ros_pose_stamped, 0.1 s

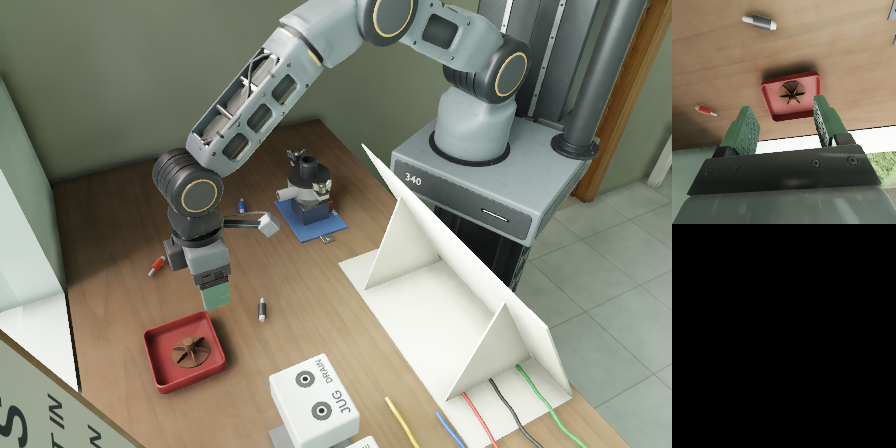R 607 -147 139, 1 0 -100, 42 91 0, 67. Base. Camera 904 331 722, -59 -47 -66, -62 78 1
pose: {position: {x: 0.6073, y: -0.1468, z: 0.1391}, orientation: {x: 0.213, y: 0.977, z: 0.001, w: 0.005}}
gripper: {position: 0.0672}
base: {forward: 0.0000, left: 0.0000, turn_left: 0.000}

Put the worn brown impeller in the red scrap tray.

pose: {position: {x: 0.6030, y: -0.1453, z: 0.1408}, orientation: {x: 0.215, y: 0.977, z: 0.001, w: 0.003}}
gripper: {position: 0.0940}
